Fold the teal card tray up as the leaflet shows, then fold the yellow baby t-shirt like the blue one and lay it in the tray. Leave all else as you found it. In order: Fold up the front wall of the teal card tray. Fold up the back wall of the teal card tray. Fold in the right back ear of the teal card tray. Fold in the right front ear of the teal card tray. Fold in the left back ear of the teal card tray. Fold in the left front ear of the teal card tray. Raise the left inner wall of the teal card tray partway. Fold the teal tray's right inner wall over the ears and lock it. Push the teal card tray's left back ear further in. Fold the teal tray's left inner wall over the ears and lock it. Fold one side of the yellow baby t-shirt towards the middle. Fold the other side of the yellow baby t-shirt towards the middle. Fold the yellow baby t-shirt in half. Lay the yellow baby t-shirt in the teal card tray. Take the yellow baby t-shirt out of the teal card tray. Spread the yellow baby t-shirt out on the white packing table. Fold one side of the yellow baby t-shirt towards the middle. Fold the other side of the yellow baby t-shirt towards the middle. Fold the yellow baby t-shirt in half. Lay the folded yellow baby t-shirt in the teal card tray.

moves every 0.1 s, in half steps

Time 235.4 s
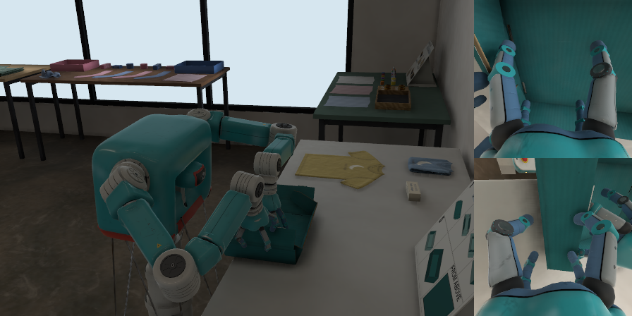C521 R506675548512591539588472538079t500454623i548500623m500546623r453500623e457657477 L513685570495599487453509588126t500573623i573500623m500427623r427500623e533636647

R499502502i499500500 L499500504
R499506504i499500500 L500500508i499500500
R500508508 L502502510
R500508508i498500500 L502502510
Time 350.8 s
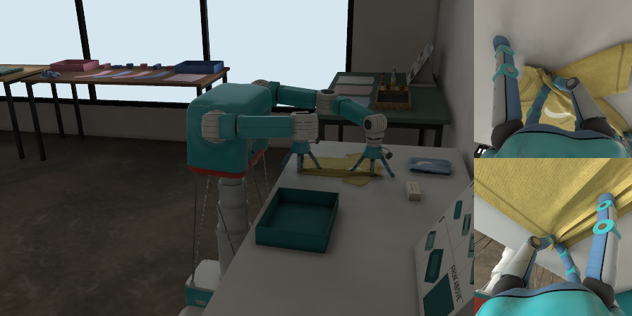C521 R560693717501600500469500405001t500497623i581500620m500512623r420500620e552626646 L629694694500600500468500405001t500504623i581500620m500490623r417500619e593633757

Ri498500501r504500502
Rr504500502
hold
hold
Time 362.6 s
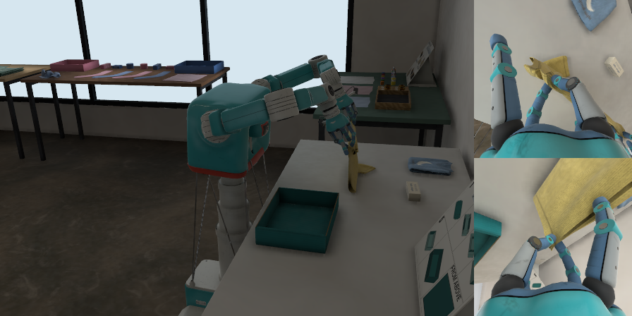C521 R594652664543589487586455475001t500498623i575500622m500512623r424500622e529597612 L615652734543589487586455475001t500505624i583500619m500491623r416500618e594605813

R462532512 L462532512501500504500e498502509
R464530511501500504500e497504495 L464530511501500506500e501510506
R468528510501500506500e499504496 L466528511501500506500e501512504
R469526510501500506500e501508498 L469526510501500506500
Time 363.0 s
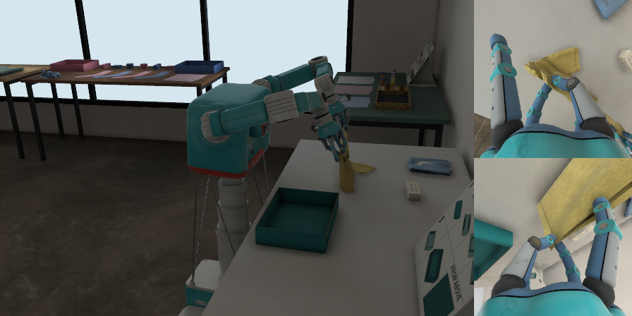C521 R587659666540591488587459474001t500498623i575500622m500512623r424500622e529598611 L607659737540591488587459475001t500505624i583500619m500491623r416500618e593606815

R469526510501500506500e501508496 L471526509
R473524507 L473524509503500503500
R483514504500498502500 L483514506
L494504501500500502500
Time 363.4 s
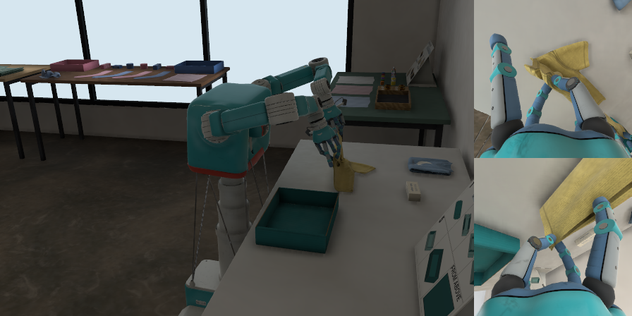C521 R583663667538592489588461475001t500498623i575500622m500512623r424500622e529600611 L603663738538592489588461474001t500505624i583500619m500491623r416500618e594608815

R498498500 L498498500
hold
hold
hold
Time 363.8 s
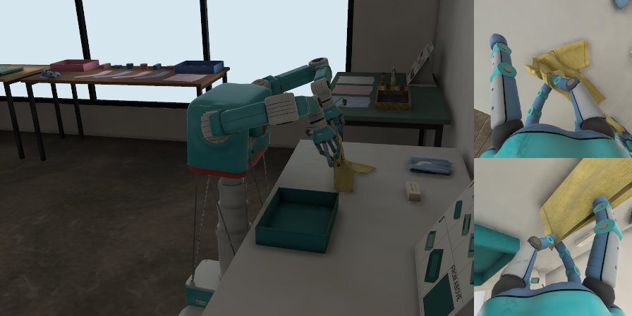C521 R583663668538592489588461475001t500498623i575500622m500512623r424500622e529600611 L603663738537592489588461474001t500505624i583500619m500491623r416500618e594608815

hold
hold
hold
hold
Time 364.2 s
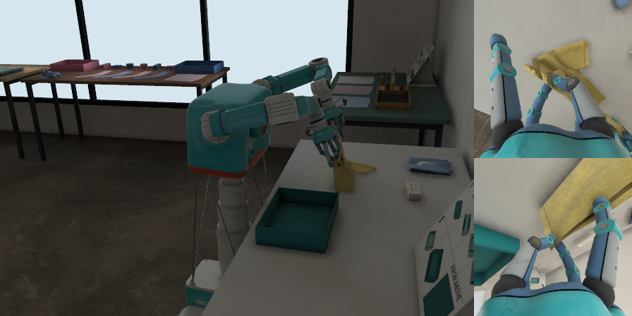C521 R583663668538592489588461475001t500498623i575500622m500512623r424500622e529600611 L603663738537592489588461474001t500505624i583500619m500491623r416500618e594608815

R484510504500500502500 L485510506
R469522510501500504500 L469522510500500502500
R464528511501500504500 L464528511501500504500
R463528509501500504500 L464528511501500504500
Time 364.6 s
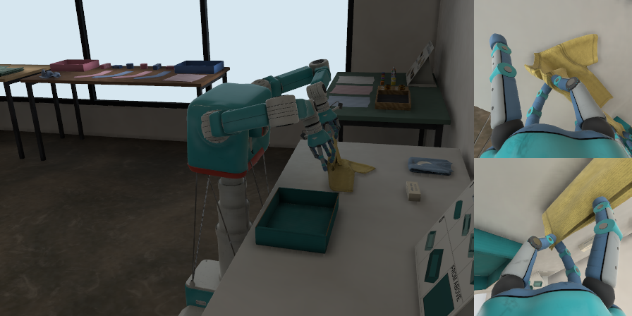C521 R578668669536593489589463474001t500498623i575500622m500512623r424500622e530601610 L598668739536593489589462474001t500505624i583500619m500491623r416500618e594610815

R463528509503500503500 L464528511501500506500
R466526511503500505500 L466526511501500506500
R468526510501500506500 L468526510501500506500
R468528510501500506500 L468528510501500506500
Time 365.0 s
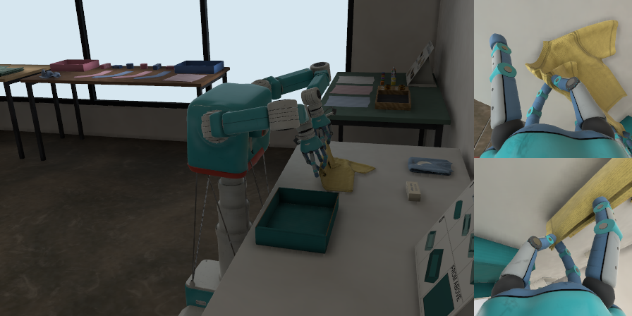C521 R570675671532594491590466474001t500498623i575500622m500512623r424500622e531605610 L590675742532594490590467473001t500505624i583500619m500491623r416500618e595613815

R468528510501500506500 L468528510501500506500
R466528511502500508500 L466530511503500505500
R465528509502500508500 L468528510504500507500
R467528508502500508500 L469528510502500508500e505516495
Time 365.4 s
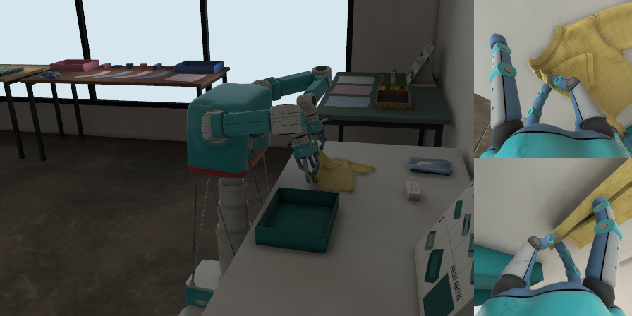C521 R563682673527596492592472473001t500497623i575500622m500512623r424500622e532608610 L584682744527596492592472473001t500505624i583500619m500491623r416500618e596618814

R471526509502500508500 L471526509502498508500e505512495
R473524509502500508500 L471524509502500508500
R475522506502500508500 L473522509502500508500
R477516506502500508500 L479516505502500508500e502534500
